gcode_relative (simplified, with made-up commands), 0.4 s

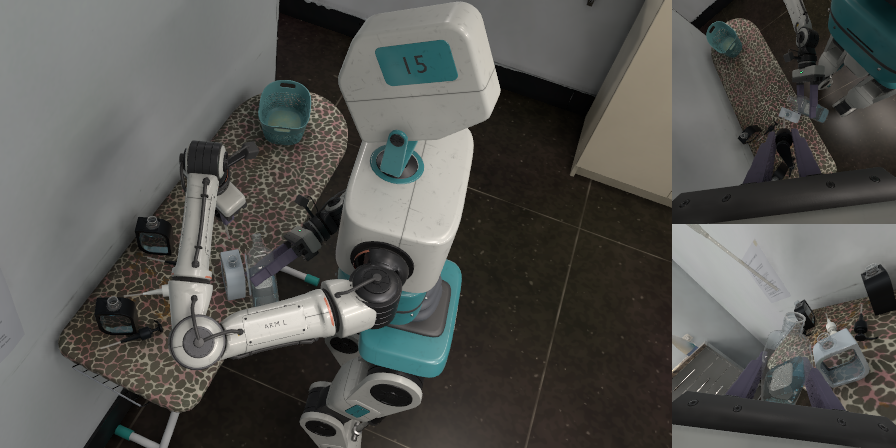R 331 44 833, 60 74 -30, 38 -60 -71, 61. L 390 80 1094, 5 -34 -94, -86 46 -21, 29. Base. Camera 48 920 2207, 8 -62 -78, -96 -25 10

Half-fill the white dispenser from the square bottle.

T1 G91 G1 X16.5 Y37.3 Z-7.3 A13.9 B9.0 C0.8 S53.3
T2 G91 G1 X0.0 Y0.0 Z0.0 A0.0 B0.0 C0.0 S0.0
